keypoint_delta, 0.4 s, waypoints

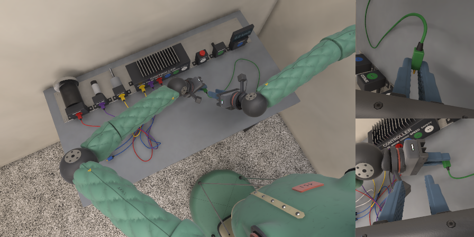R 163 891 365, -54 68 49, 84 38 39, 31. L 137 1058 462, 64 71 30, -63 71 -31, 12. Base. Camera 1141, 1 96 27, 100 -1 0

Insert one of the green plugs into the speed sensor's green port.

R543675570458446476438479468 L500501500508491504493507496 B500500500
